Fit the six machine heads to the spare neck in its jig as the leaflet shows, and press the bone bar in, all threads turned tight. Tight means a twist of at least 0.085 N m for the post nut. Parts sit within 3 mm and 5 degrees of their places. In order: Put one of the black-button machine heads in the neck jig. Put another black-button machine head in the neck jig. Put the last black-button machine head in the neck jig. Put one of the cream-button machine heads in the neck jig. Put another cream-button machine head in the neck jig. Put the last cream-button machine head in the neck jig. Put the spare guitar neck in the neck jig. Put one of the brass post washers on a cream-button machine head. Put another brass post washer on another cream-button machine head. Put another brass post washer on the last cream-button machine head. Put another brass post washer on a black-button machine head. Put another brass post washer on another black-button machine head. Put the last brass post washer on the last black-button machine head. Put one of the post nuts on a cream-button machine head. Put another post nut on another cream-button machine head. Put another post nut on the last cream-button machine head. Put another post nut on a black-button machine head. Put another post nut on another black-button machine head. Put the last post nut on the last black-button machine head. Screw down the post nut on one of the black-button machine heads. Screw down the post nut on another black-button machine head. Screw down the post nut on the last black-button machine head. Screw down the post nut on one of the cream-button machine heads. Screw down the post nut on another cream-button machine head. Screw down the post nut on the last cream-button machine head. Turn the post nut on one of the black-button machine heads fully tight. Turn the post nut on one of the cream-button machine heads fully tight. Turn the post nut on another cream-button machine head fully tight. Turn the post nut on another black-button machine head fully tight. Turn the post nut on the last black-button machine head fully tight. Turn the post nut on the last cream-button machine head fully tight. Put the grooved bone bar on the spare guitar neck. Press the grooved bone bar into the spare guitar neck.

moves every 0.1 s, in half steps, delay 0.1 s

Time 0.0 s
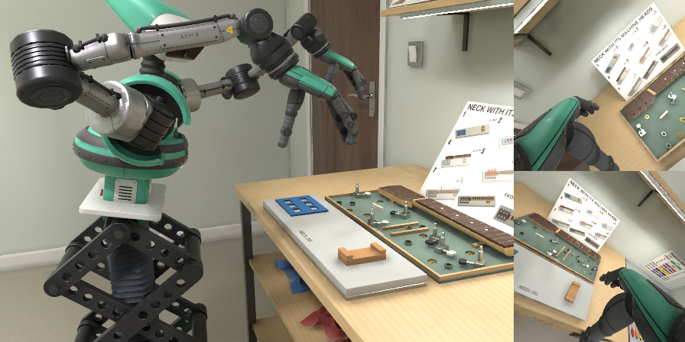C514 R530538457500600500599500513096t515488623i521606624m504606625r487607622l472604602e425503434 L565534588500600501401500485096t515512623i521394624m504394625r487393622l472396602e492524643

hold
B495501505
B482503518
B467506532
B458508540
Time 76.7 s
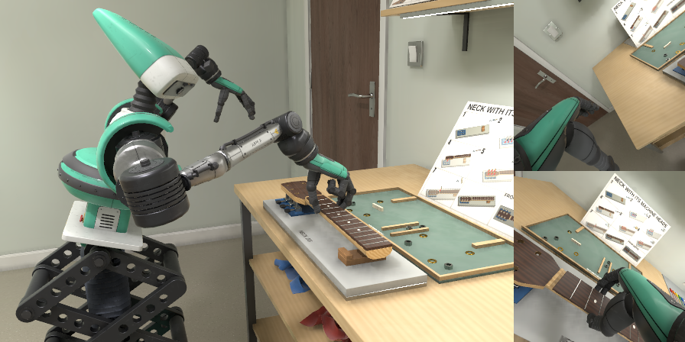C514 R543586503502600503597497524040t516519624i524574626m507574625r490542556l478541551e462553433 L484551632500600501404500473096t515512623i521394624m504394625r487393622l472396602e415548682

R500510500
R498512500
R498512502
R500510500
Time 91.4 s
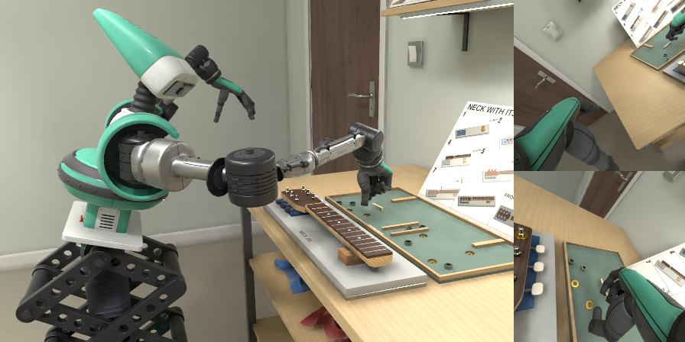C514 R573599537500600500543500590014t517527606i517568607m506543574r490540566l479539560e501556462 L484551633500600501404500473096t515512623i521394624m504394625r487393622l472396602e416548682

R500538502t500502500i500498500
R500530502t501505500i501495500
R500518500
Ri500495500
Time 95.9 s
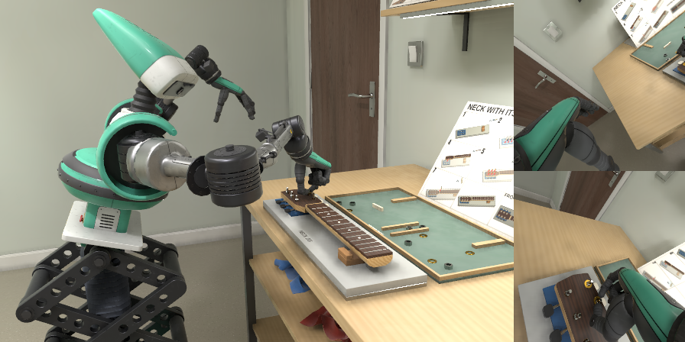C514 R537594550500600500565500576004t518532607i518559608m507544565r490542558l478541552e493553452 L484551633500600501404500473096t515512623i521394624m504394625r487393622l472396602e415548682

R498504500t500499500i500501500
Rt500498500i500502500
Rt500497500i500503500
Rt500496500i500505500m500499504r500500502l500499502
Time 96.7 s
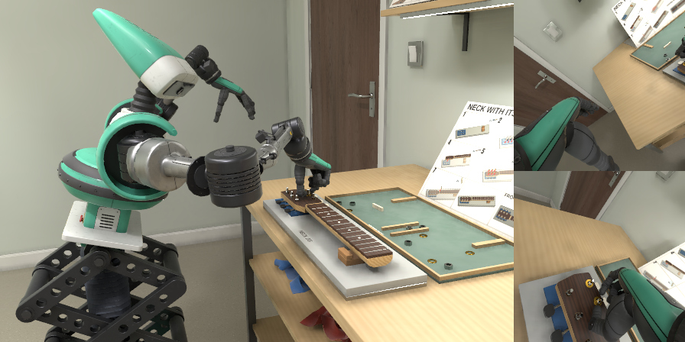C514 R537595551500600500565500576011t518528607i518565608m507544572r490541561l479538556e493553452 L484551633500600501404500473096t515512623i521394624m504394625r487393622l472396602e415548682

R500492500m500500502r500500502l500500502
R500478500
R504462498m500500501r500500502l500500502
R507452493
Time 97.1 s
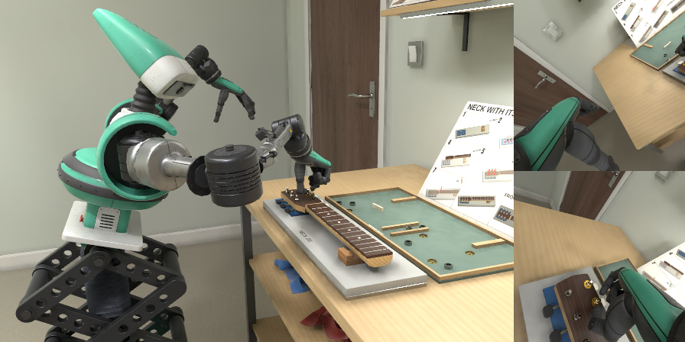C514 R537591550500600500565500576011t518528607i517565608m507544574r490541563l479538558e493552452 L484551633500600501404500473096t515512623i521394624m504394625r487393622l472396602e415548682

R522458481500502500500t499498500i500502500r500500502
R542478465500506500500l500501501
R565494443500508500500r500499501e486496488
R586504427500510500500r500499501e484500484
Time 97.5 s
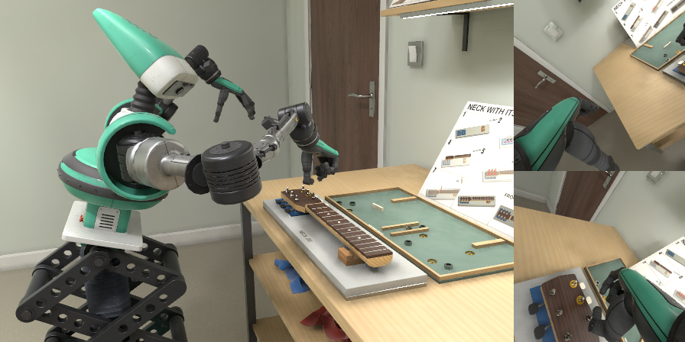C514 R543586546500600500567500574013t517527607i517567608m507544574r490541565l479539559e493551452 L484551633500600501404500473096t515512623i521394624m504394625r487393622l472396602e415548682

R598506415500512498500e486502488
R602514413500514500500e493506493
R604518412500514500500
R604524412500514500500
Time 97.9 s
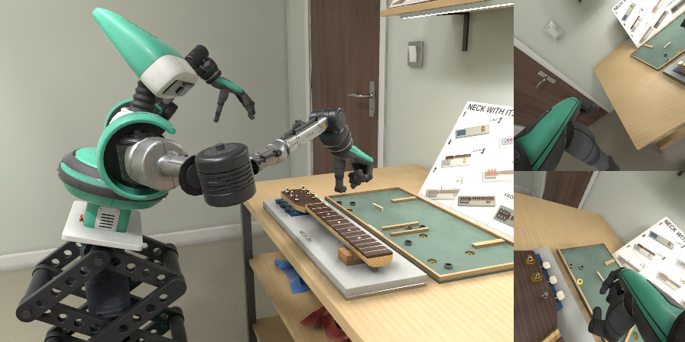C514 R562587529500600501573500568014t517527607i517567608m507544574r491540566l478539560e490551449 L484551632500600501404501473096t515512623i521394624m504394625r487393622l472396602e415547682

R604524412500514498500
R604524410500514498500
R598522417500512498500
R589518424498510498500
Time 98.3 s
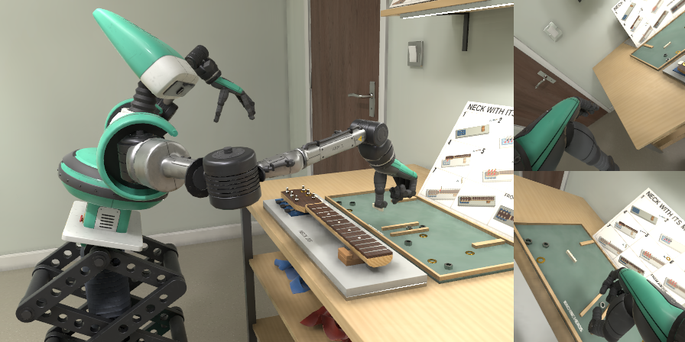C514 R582592511499600501579500561014t517527607i517567608m507544574r491540566l478539560e493553451 L484551632500600501404500473096t515512623i521394624m504394625r487393622l472396602e415548682

R571512441498508498500e524498529
R547508460500508498500
R528502478
hold
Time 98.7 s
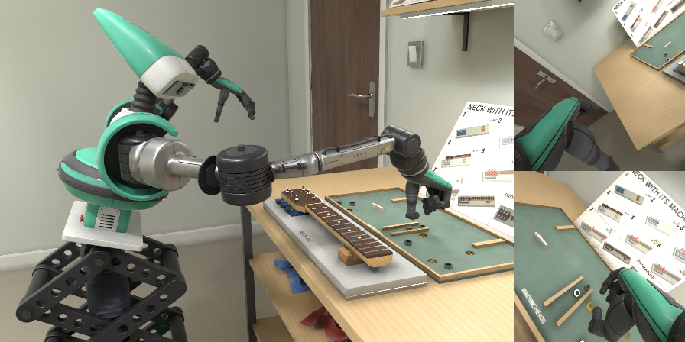C514 R595595500500600501582500557014t517527607i517567608m507544574r491540566l478539560e498554457 L484551633500600501404500473096t515512623i521394624m504394625r487393622l472396602e415548682

hold
hold
R500500500
hold
R500506500
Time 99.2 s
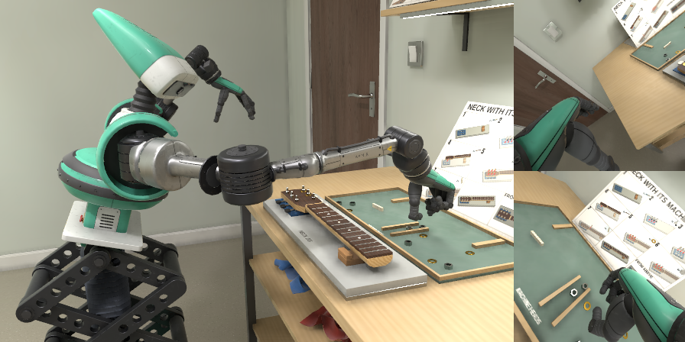C514 R596595499500600501582499557014t517527607i517567608m507544574r491540566l478539560e498554458 L484551632500600501404500473096t515512623i521394624m504394625r487393622l472396602e415548682

R498512500
R498524500
R498534500
R500540500
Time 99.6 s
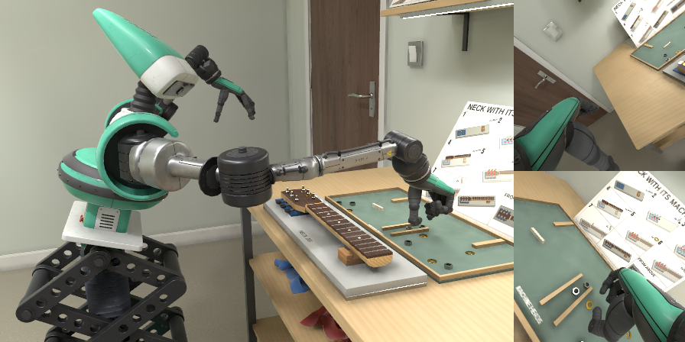C514 R596600499500600501583499556014t517527607i517567608m507544574r491540566l478539560e498556458 L484551633500600501404500473096t515512623i521394624m504394625r487393622l472396602e415548682

R500538500t500503500i500496500
R500530500t501505500i501494500
R498520500
Ri501494500
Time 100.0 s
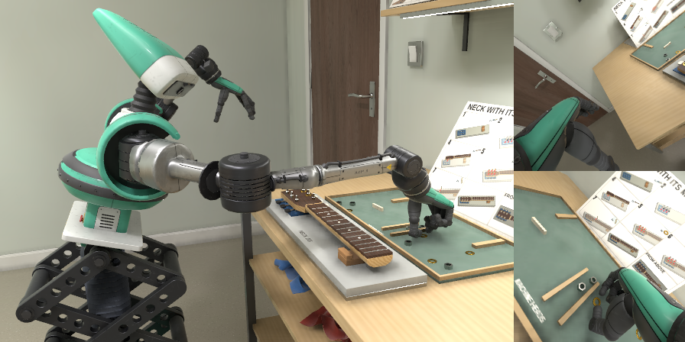C514 R596606499500600501583500556008t517530607i518563608m507544574r491540566l478539560e498558458 L484551632500600501404500473096t515512623i521394624m504394625r487393622l472396602e415548682

Ri500494500
Rt500502500i501494500
Rt500499499i500499499
Rt500502498i501497498m500500499r500501499l500500499
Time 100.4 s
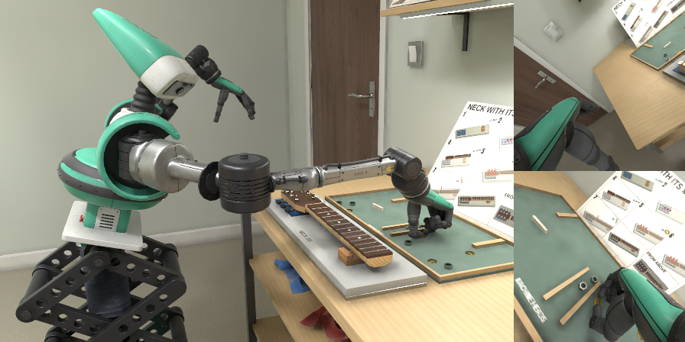C514 R596606499500600501583499556005t518531607i519558609m507544574r491540566l478539560e498558457 L484551633500600501404500473096t515512623i521394624m504394625r487393622l472396602e415548682

Rt500503497i500497497m500500497r500500497l501500497
Rt500505498i500496498
R500498500t500504498m500500497r500500497
R500496500i501494498m500500497r500500497l500500498
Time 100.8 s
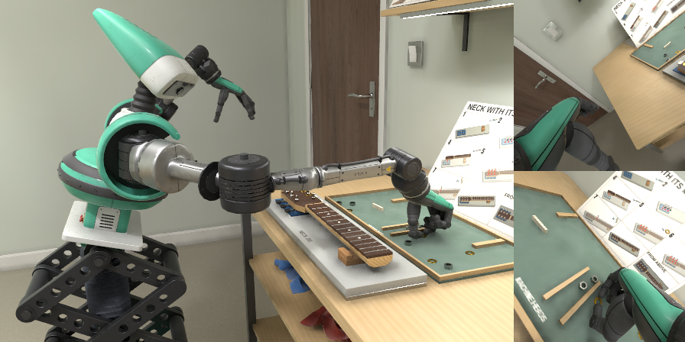C514 R596606499500600501583499556005t518532607i518559608m507544571r491540563l479539557e498558457 L484551632500600501404500473096t515512623i521394624m504394625r487393622l472396602e415548682

R500490500m500500497l500500498
R500484500i501494497m500500497r499500497l500500498
R500478500m500500497l500501498
R500470500
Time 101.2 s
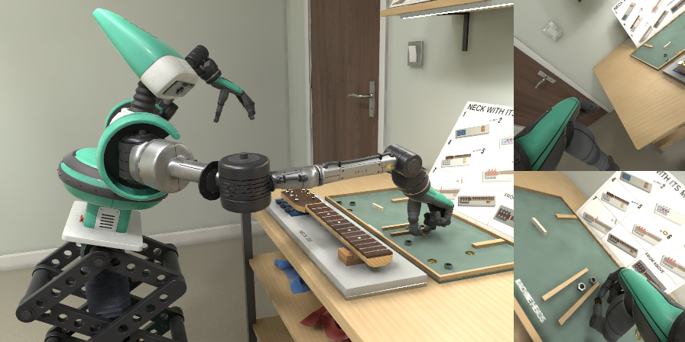C514 R596604499500600501583499557004t518532607i518559609m507544568r490540560l479539555e498558457 L484551632500600501404500473096t515512623i521394624m504394625r487393622l472396602e415548682

R493452505m500501498r500501498l500501498
R483428512500498500500
R463418527498494500500e488470485
R439428544498492500500m500500499r500502499l500501499e477472475
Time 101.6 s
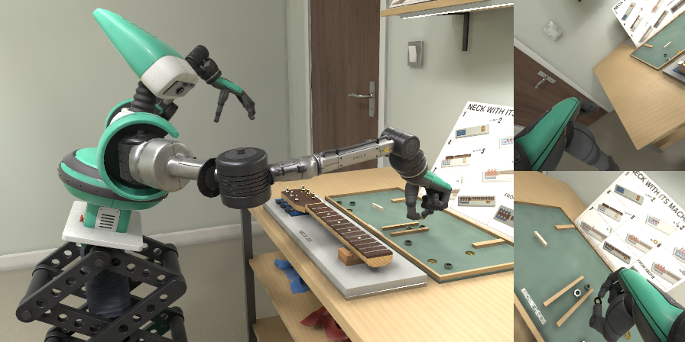C514 R593591502501600501582499558005t518532607i518559609m507545565r490541558l478541553e497553456 L484551632500600501404500473096t515512623i521394624m504394625r487393622l472396602e415548682

R415454559500490500500
R400478571500486500500
R393496576500484502500
R391500580500484502500
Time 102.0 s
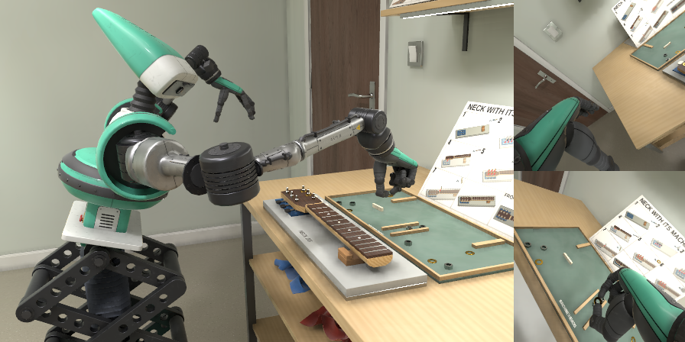C514 R574585515501600500576499565005t518532607i518559609m507545564r490542557l478542552e490552449 L484551632500600501404500473096t515512623i521394624m504394625r487393622l472396602e415548682

R389502580500486502500
R389502580500486502500
R393502576500486502500e493494495
R400502573500486502500e500492500
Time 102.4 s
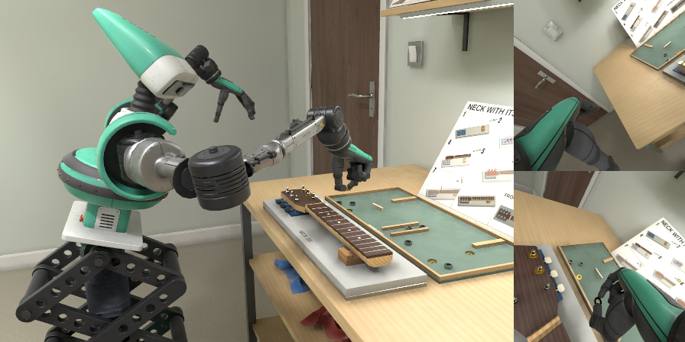C514 R556585529501600500571499571005t518532607i518559609m507545564r490542557l478542552e488552447 L484551633500600501404500473096t515512623i521394624m504394625r487393622l472396602e415548682

R415504561502488502500e502494504
R437508546502492502500
R463512527500494502500
R481520512
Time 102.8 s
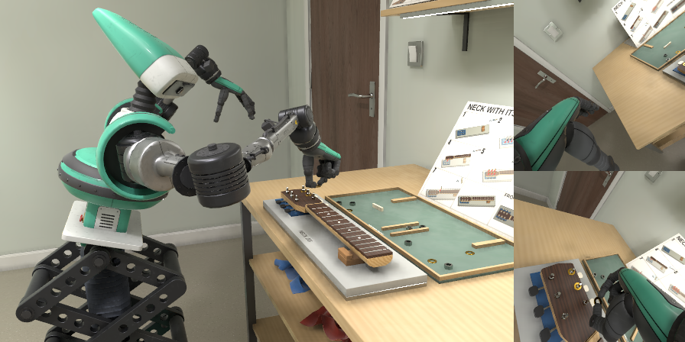C514 R541586540501600500566499575005t518532607i518559609m507545564r490542557l478542552e487551447 L484551633500600501404500473096t515512623i521394624m504394625r487393622l472396602e415548682

R494518503
R500510500
R500502500
hold
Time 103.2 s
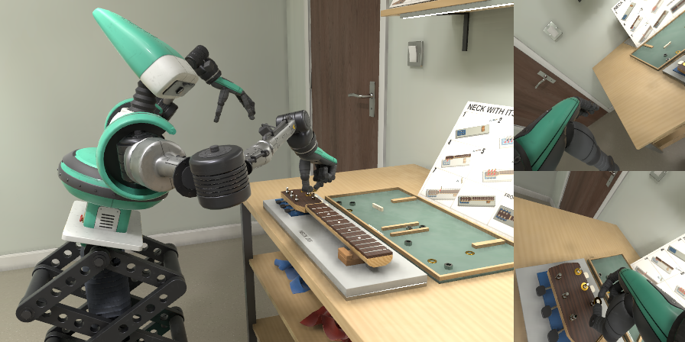C514 R539589541501600500565500576005t518532607i518559609m507545564r490542557l478542552e488552447 L484551632500600501404500473096t515512623i521394624m504394625r487393622l472396602e415548682

hold
R500502502
R500504502t498503498
R500506502
R500506500
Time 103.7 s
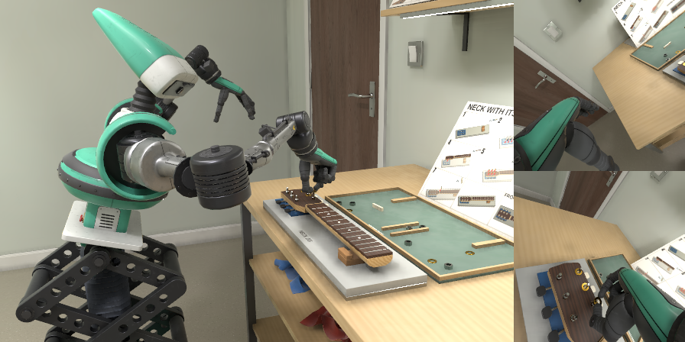C514 R539590542501600500565500576005t517532607i518559609m507545564r490542557l478542552e488552447 L484551633500600501404500473096t515512623i521394624m504394625r487393622l472396602e415548682

R500508500
R500510500
R500510500
R500508500
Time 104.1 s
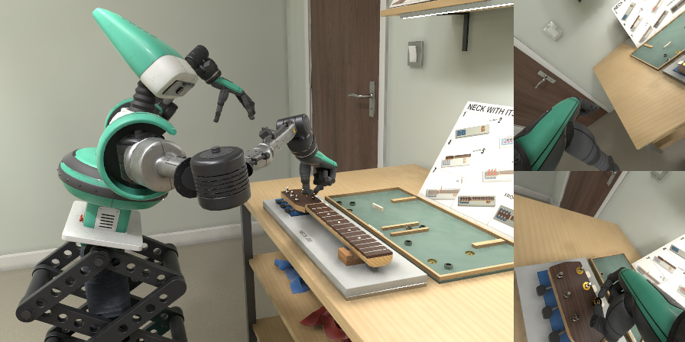C514 R539592542500600500565500576005t517532607i518559609m507545564r490542557l478542552e488552447 L484551633500600501404500473096t515512623i521394624m504394625r487393622l472396602e415548682

R498506500
R498506500
R500506500
R500508498t500502498i501495497
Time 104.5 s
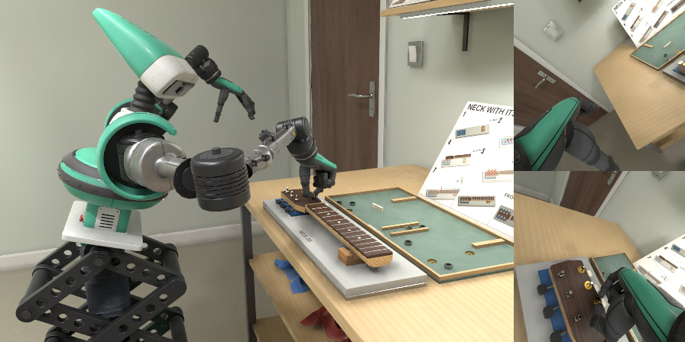C514 R539593542501600500565500576005t517532607i518559609m507545564r490542557l478542552e488553447 L484551633500600501404500473096t515512623i521394624m504394625r487393622l472396602e415548682

R500506500t500501499i500498499
R500506500t500499500i500501500
Rt500498500i500502500
Rt500497500i500503500
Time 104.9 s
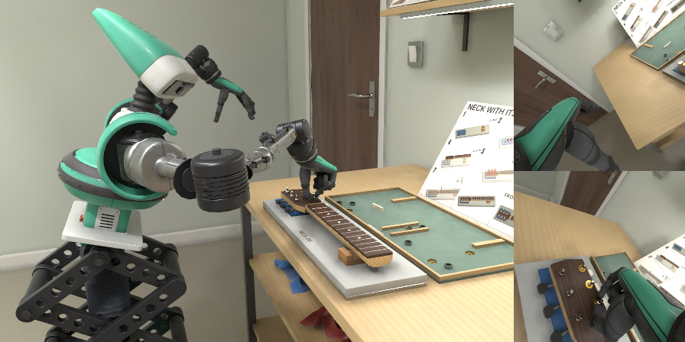C514 R539595542500600500565500576006t517531607i518560609m507545564r490542557l478542552e488553447 L484551633500600501404500473096t515512623i521394624m504394625r487393622l472396602e415548682

Rt500495501i499507500m500499503r500500502l500499502
Rt500498499i499505499m500500506l500499504
Rm500500506r500498506
Rt500501499m500500506l501499504
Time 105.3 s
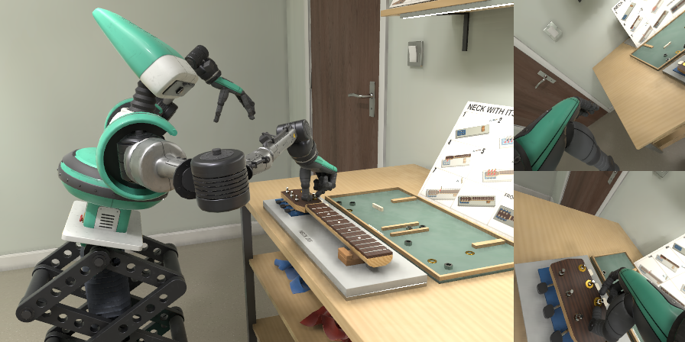C514 R539595542501600500565500576012t517528607i517565608m507544569r490542559l478540555e488553447 L484551633500600501404500473096t515512623i521394624m504394625r487393622l472396602e415548682

Rr500500504l501499503
R498492500m499500503r500500502l501499503
R498478500r500500502
R502462500502498500500m500500501
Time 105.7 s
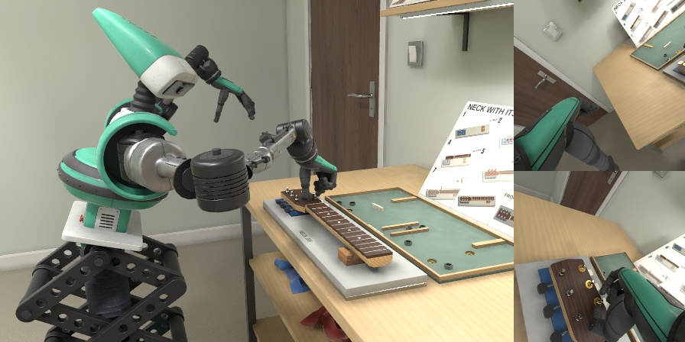C514 R539593542501600500565500576012t517528606i517566608m506544574r490541565l479539559e488553447 L484551632500600501404500473096t515512623i521394624m504394625r487393622l472396602e415548682

R506452501502494500500r500499501
R519460506500480500500t500498500i500501500
R534482512498460500500r500500501
R554506515498436502500i500501500
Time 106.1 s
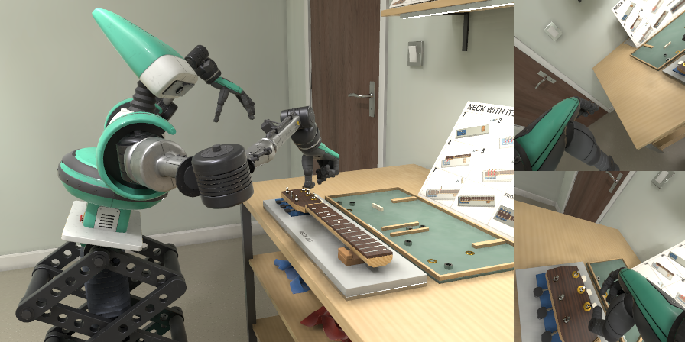C514 R542586542501600500558499582013t517527606i517566608m506544574r490540566l479539559e489552448 L484551632500600501404501473096t515512623i521394624m504394625r487393622l472396602e415548682

R573524519500416502500e556512562
R581532522502410500500e569516586
R577538523502414498500e567518596
R561536519502430498500
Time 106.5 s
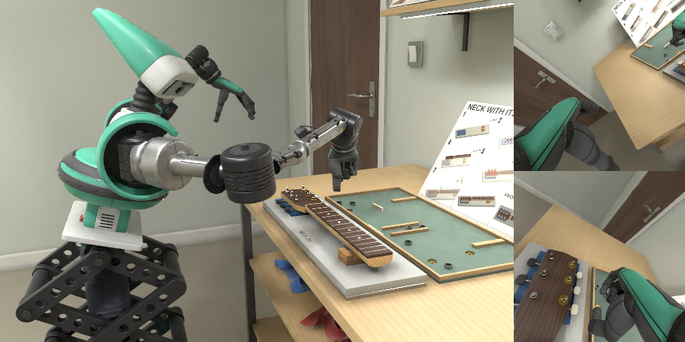C514 R557592547499600500499500600014t517526606i517567608m506544574r490540566l479539559e503555465 L484551632500600501404500473096t515512623i521394624m504394625r487393622l472396602e415548682

R542526511500452498500
R523512505500472498500
R508504501
hold
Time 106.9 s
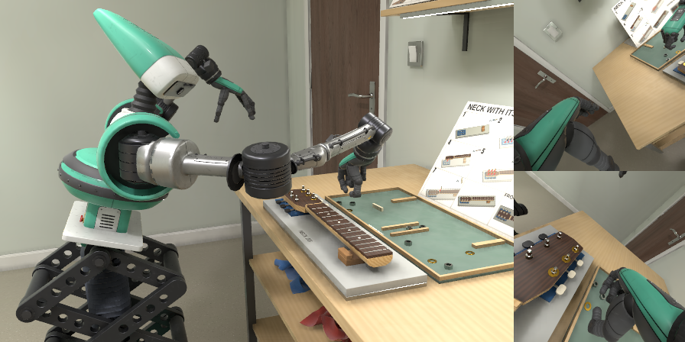C514 R563595549500600501474499597014t517526606i517567608m506544574r490540566l479539559e508557475 L484551633500600501404500473096t515512623i521394624m504394625r487393622l472396602e416548682

hold
hold
R502504498500504500500
R502512498500508500500
R500524498500512500500
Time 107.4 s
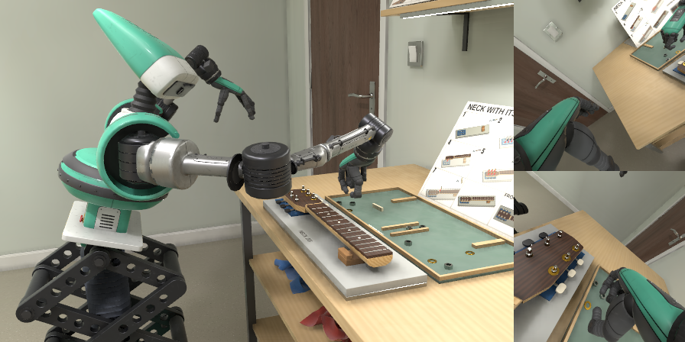C514 R563596548500600501476499597014t517526606i517567608m506544574r490540566l479539559e508557475 L484551633500600501404500473096t515512623i521394624m504394625r487393622l472396602e416548682

R498534500500514500500
R500540500
R500540500t500503500i500497500
R500530500t500505500i500495500
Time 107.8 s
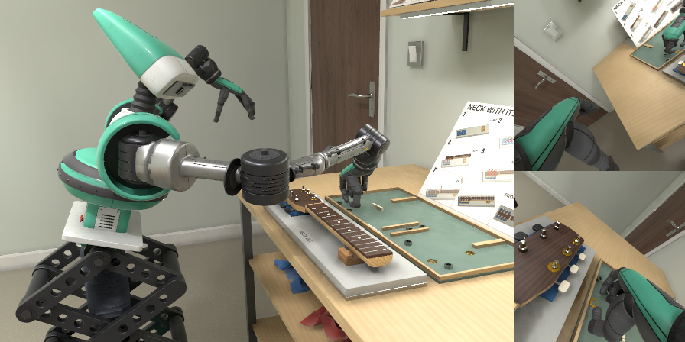C514 R563603548500600500483500599014t517526606i517567608m506544574r490540566l479539559e507559473 L484551632500600501404500473096t515512623i521394624m504394625r487393622l472396602e416548682

R498520500i501495500
Rt500503500i501495500
Rt500502500i501495500
Ri500495500
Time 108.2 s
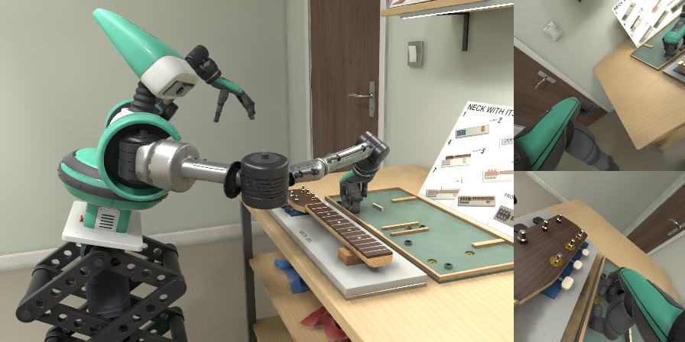C514 R563606548500600501483499599005t517532606i518560608m507544574r490540566l479539559e507561473 L484551633500600501404500473096t515512623i521394624m504394625r487393622l472396602e416548682

Rt500501500i500497500
Rt500501499i500498499m500500499r500500499
Rt501503498i501497498m500500497r500500497l500500498
hold
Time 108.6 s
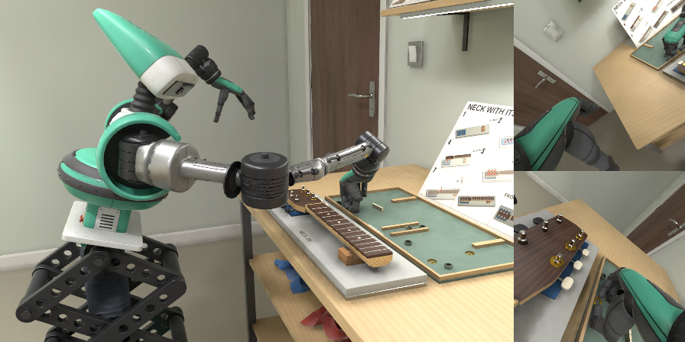C514 R563606548500600501483499599005t518532607i518559608m507544573r490540565l479539559e507561473 L484551633500600501404500473096t515512623i521394624m504394625r487393622l472396602e416548682

R500500500t500504498i501495498m500500497r500500497l501500497
R500496500m500500497r500500497
R500492500m500500497l501501498
R500486500m500500497r500500497l500500498
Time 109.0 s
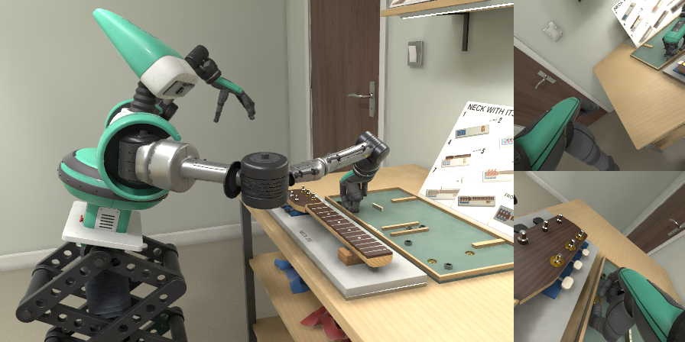C514 R563606548500600500483500599005t518532607i518559608m507544569r490540562l479539556e507561473 L484551633500600501404500473096t515512623i521394624m504394625r487393622l472396602e416548682

R500476500
R500466500t499502498i501496498m500500497r500501498l500501498e500480500
R490446497500508498500m500500499l500501499
R473420493500520500500r499501500l500501500
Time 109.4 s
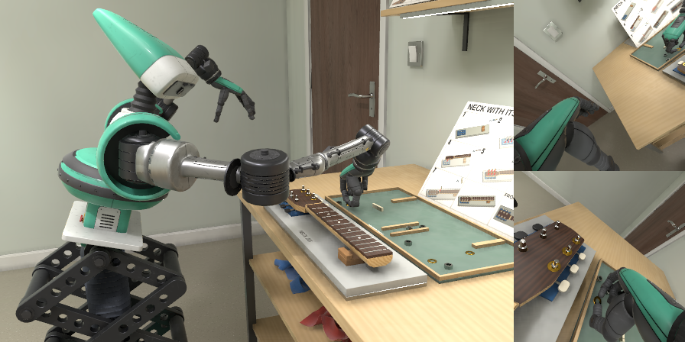C514 R563601548500600500483499599005t518532607i519559608m507544566r491541559l479540554e507559473 L484551632500600501404500473096t515512623i521394624m504394625r487393622l472396602e415548682

R445416483500538500500t499502499i500496498m500500501
R416434474500560500500m500500502l500500501
R391462467500576500500m500500501r500500501
R377482465500586502500i501495498
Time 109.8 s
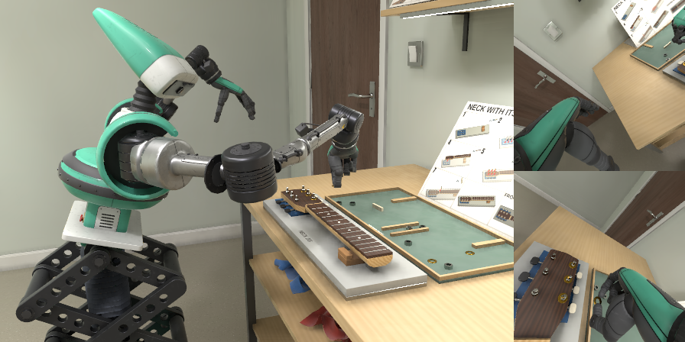C514 R551587545501600500515500599005t518532607i518559608m507544567r490541560l478541554e500554460 L484551633500600501404500473096t515512623i521394624m504394625r487393622l472396602e415548682

R383496468502580502500t499503498m500500499r500501499l501500499
R406504477502564502500m500500498
R440510485500542502500i501494497m500501498r500501498
R469520494498520502500l500500499
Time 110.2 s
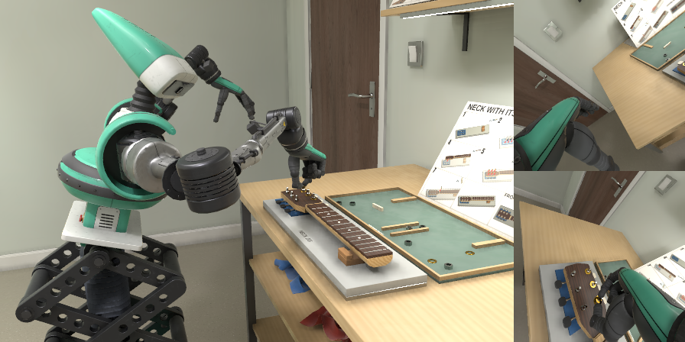C514 R530586539501600501561499579005t517532607i518559609m507544566r490542559l479541554e483552444 L484551632500600501404500473096t515512623i521394624m504394625r487393622l472396602e415548682

R490522497498506502500
Ri501495497m500500499r500500499
R500502500t500502499i501496498m500500501
Rr500500501l500500501
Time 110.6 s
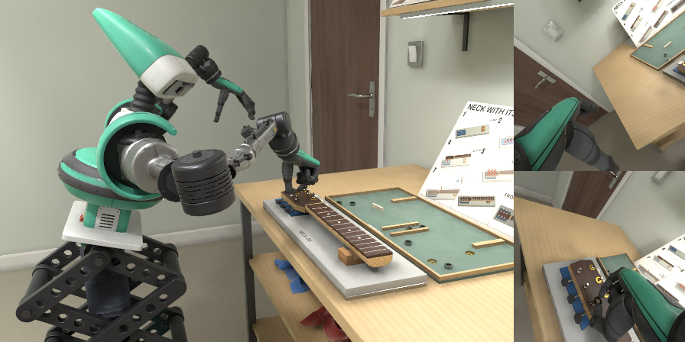C514 R528589538500600500565500576005t517532607i518559609m507545565r490542558l478541553e481552442 L484551632500600501404500473096t515512623i521394624m504394625r487393622l472396602e415548682

Rm500499502
Rm500499502r500499502
R500502500
R500504502
R500506502
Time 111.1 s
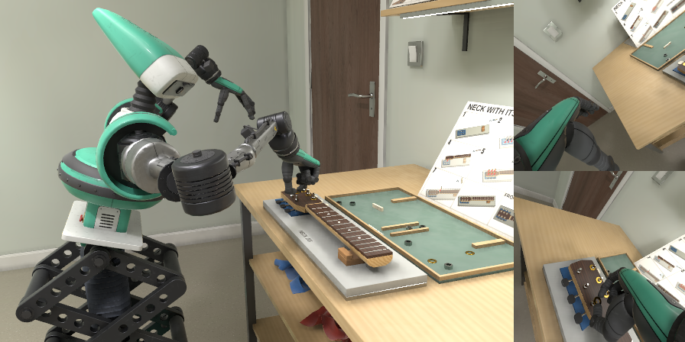C514 R528589538500600500565500576004t518532607i518559609m507544567r490541560l478541554e481552442 L484551632500600501404500473096t515512623i521394624m504394625r487393622l472396602e415547682

R500508500
R500510498
R500510498
R500508500
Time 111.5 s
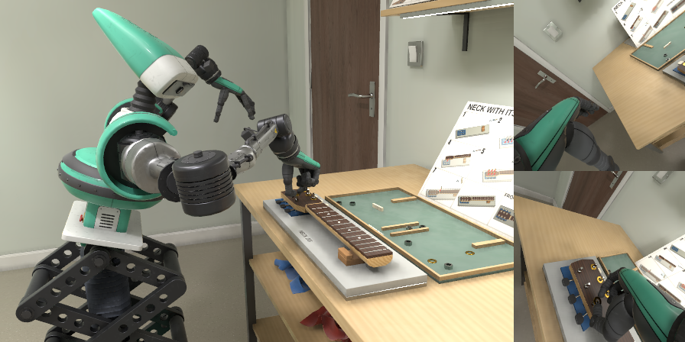C514 R528591538500600500565500576004t518532607i518559609m507544568r490541560l478541554e481553442 L484551633500600501404500473096t515512623i521394624m504394625r487393622l472396602e415547682

R500508500
R498508500
R498508500
R500506500
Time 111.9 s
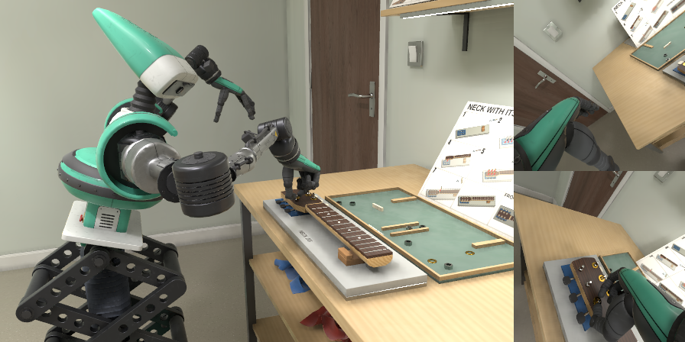C514 R528593538500600499565500576004t518532607i518559609m507544568r490541560l478541554e481553442 L484551633500600501404500473096t515512623i521394624m504394625r487393622l472396602e415548682

R500506500t499501499l501500501
R500506500t500501499i500499499l500500501
R500506500t500499500i500501500l500500499
Ri500502500l500500499
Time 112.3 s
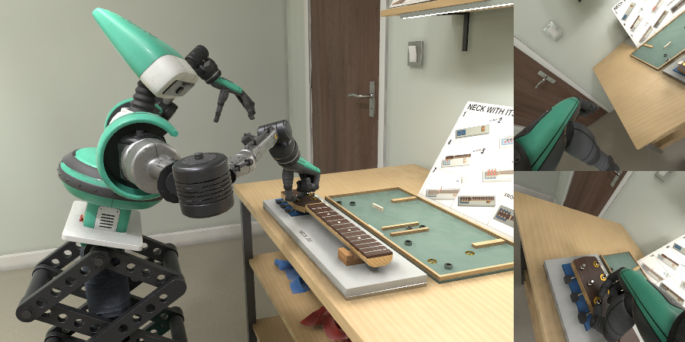C514 R528595538500600500565500576005t518532607i518559608m507544568r490541560l478541555e481554442 L484551633500600501404500473096t515512623i521394624m504394625r487393622l472396602e415547682

Rt500497500i500502500
Rt500495500i499506499m500500503r500500502l500500502
Rt500498500m500500504r500500503l500499504
Ri499503500m500500505r500501503
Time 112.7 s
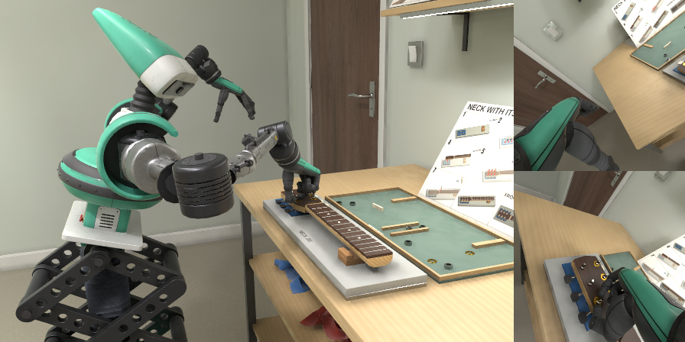C514 R528595538500600500565500576009t518529607i518562608m507544568r490541560l478541554e481554442 L484551633500600501404500473096t515512623i521394624m504394625r487393622l472396602e415547682

Rr500500502l501499503
Rm500500502r500500502l501499502
R498492500l501500502
R498478500t500500499m500500501r500500502e500490498
